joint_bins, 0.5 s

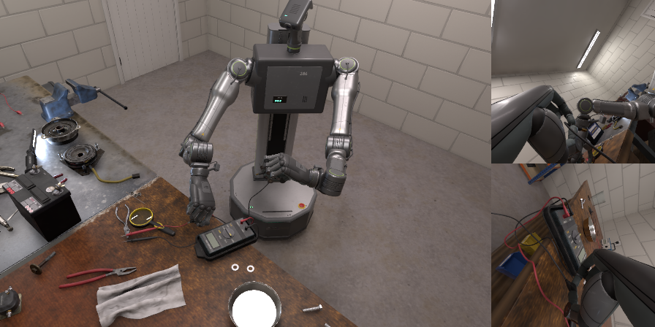R joints 44 34 90 24 -86 -33, 806 -446 914, 29 -48 -82, 85 53 -1, 2, tips 20 41 128, 22 68 129, 8 54 75, -12 51 67, -26 49 61. L joints 68 -4 49 102 -76 -77, 709 -206 1051, -10 -87 -48, 19 46 -87, 0, tips 21 -44 128, 22 -63 130, 8 -54 74, -12 -51 67, -26 -50 60. Torso joints 602. Camera 1544 -343 1843, -74 7 -66, 6 100 4

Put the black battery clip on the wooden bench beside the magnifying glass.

126 127 112 128 144 121 0 128 125 129 127 130 129 128 127 129 128 128 128 128 128 129 128 128 128 128 128 128 0 128 128 128 128 128 128 128 128 128 128 128 128 128 128 128 128
